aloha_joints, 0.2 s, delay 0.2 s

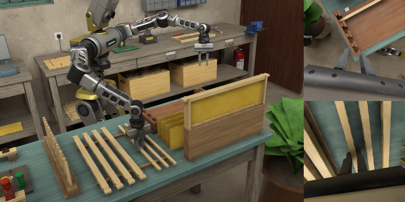R joints 88 61 -123 79 -84 56 -123, 443 -426 24, 0 0 -100, 64 77 0, 14. L joints 108 28 -126 52 -44 72 112, 602 222 240, 6 -29 -96, -98 -17 0, 30. Torso joints 456. Base. Camera 965 -1463 801, -36 83 -42, 93 37 -6
[1.882, 0.480, -2.200, 0.901, -0.770, 1.261, 1.961, 0.28, 1.530, 1.066, -2.139, 1.382, -1.469, 0.976, -2.153, 0.13, 0.456, 0.000, 0.000, 0.000]

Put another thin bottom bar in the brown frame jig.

[1.883, 0.482, -2.200, 0.904, -0.770, 1.260, 1.962, 0.28, 1.583, 1.097, -2.132, 1.438, -1.487, 1.027, -2.125, 0.00, 0.456, 0.000, 0.000, 0.000]
